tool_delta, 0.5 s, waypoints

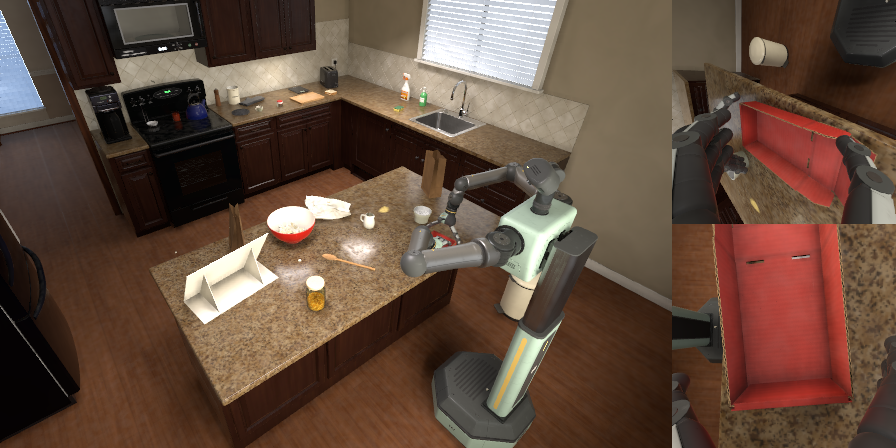R 574 1314 1680, -24 94 -24, -70 1 71, 126, tips 0 -102 125, 23 101 129, 0 102 129, -23 102 128. L 508 1255 1480, 48 74 47, -54 67 -51, 116, tips 0 68 145, 23 -65 147, 0 -65 147, -23 -66 147. Base. Camera 2303, 0 59 81, 100 0 0

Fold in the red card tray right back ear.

R488501541500500500500t500500500i500501499m500501500r500499500 L501508505500500500467t500485500i500520500m500520500r500520500 B500500500
